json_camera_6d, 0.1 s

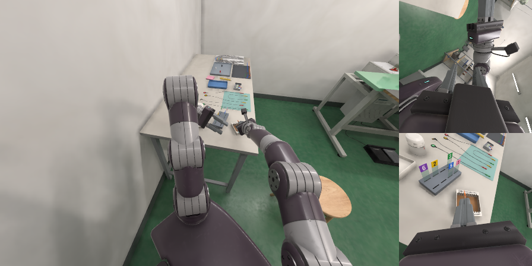R 247 -55 790, 2 -23 97, 87 -48 -13, 0. L 111 -25 636, 85 53 0, 47 -75 -46, 40. Camera 648, 0 -68 -74
{"right": {"position": [0.247, -0.055, 0.790], "rotation": [-0.496, -0.848, -0.188, 0.868, -0.479, -0.132], "gripper": 0.000}, "left": {"position": [0.111, -0.025, 0.636], "rotation": [0.246, -0.389, 0.888, 0.472, -0.752, -0.460], "gripper": 0.040}}

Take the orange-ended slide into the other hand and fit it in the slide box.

{"right": {"position": [0.250, -0.062, 0.802], "rotation": [-0.361, -0.905, -0.226, 0.932, -0.360, -0.048], "gripper": 0.000}, "left": {"position": [0.111, -0.025, 0.636], "rotation": [0.247, -0.388, 0.888, 0.472, -0.752, -0.460], "gripper": 0.040}}
